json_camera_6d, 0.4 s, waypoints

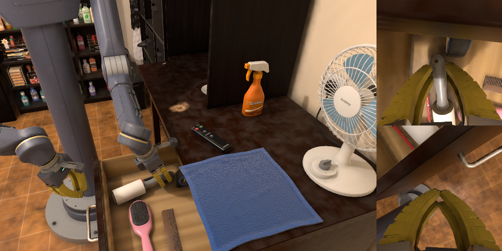R -362 224 894, 29 72 63, -31 70 -65, 0. L -91 188 965, 29 66 69, 51 50 -70, 25. Camera 740, 0 -81 -58
{"right": {"position": [-0.362, 0.224, 0.894], "rotation": [0.905, 0.006, -0.425, -0.308, 0.697, -0.647], "gripper": 0.000}, "left": {"position": [-0.091, 0.188, 0.965], "rotation": [0.810, -0.555, 0.190, 0.509, 0.503, -0.698], "gripper": 0.025}}

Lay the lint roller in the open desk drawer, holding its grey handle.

{"right": {"position": [-0.363, 0.224, 0.894], "rotation": [0.905, 0.006, -0.425, -0.308, 0.697, -0.647], "gripper": 0.000}, "left": {"position": [-0.092, 0.187, 0.964], "rotation": [0.818, -0.544, 0.186, 0.498, 0.509, -0.702], "gripper": 0.046}}
